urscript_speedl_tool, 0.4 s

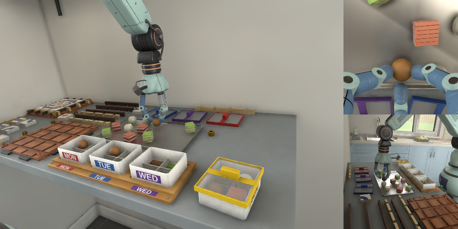R -73 249 678, 0 100 -1, -54 1 84, 21, tips 0 -19 147, 18 12 147, -12 7 144. Base. Camera 1146, -4 34 94, 99 11 0

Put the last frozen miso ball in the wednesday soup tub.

speedl(in_tool([0.085, -0.155, -0.054, 0.00, 0.00, 0.00]), a=5)
rq_move(244)
set_thumb([0.000, 0.000, 0.000])
set_index([0.000, 0.000, 0.000])
set_middle([0.000, 0.000, 0.000])
set_base([0.000, 0.000, 0.000])
